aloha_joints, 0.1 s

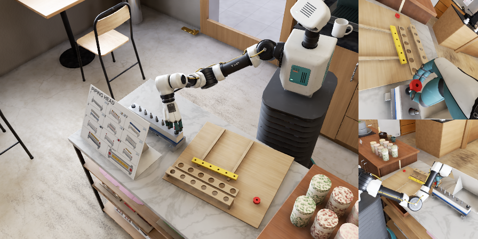R joints 43 50 91 76 -99 -34, 520 -428 948, -2 1 -100, 70 71 -1, 24, tips 15 26 124, 24 65 126, 6 65 125, -10 43 56, -22 42 51. Torso joints 264. Base. Camera 1431 194 2160, -57 -38 -73, -50 86 -6
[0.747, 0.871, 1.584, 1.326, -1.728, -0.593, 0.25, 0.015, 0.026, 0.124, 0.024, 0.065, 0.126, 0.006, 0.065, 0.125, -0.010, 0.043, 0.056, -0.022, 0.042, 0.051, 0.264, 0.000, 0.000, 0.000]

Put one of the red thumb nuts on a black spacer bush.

[0.743, 0.880, 1.570, 1.325, -1.724, -0.604, 0.10, 0.017, 0.037, 0.121, 0.023, 0.059, 0.125, 0.006, 0.061, 0.124, -0.010, 0.043, 0.056, -0.021, 0.041, 0.051, 0.264, 0.000, 0.000, 0.000]
